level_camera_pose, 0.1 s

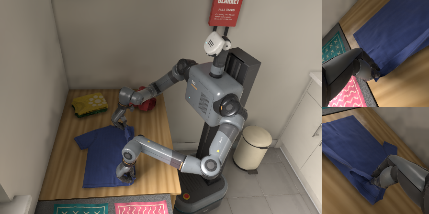R -139 1060 1043, 37 93 4, -88 36 -31, 0, tips 15 40 124, 24 51 125, 6 51 125, -13 48 121. L -70 1105 743, 45 89 6, 89 -46 10, 0, tips 16 -38 124, 24 -51 125, 6 -51 125, -13 -47 121. Base. Camera 1156, 5 65 76, 100 -8 0
R465765511537593504412536469000t500500500i500500500m500500500r500500500 L482776436545589506589454510000t500500500i500500500m500500500r500500500 B500500500

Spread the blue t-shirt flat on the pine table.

R460767510540591504413539470000t506535483i498477489m500489494 L481777435549587505586450510000t505464481i498522489m500511495r500499500
